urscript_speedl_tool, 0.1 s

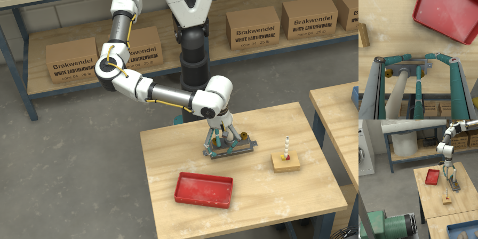R 24 1455 1194, 0 100 0, -94 0 34, 40, tips 0 -29 200, 25 14 199, -17 12 198. Camera 1519, -6 73 68, 100 8 0

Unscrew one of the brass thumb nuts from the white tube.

speedl(in_tool([-0.071, 0.030, 0.000, 0.00, 0.00, 0.00]), a=5)
rq_move(194)
set_thumb([0.000, 0.000, 0.000])
set_index([0.000, 0.000, 0.000])
set_middle([-0.060, 0.029, 0.012])
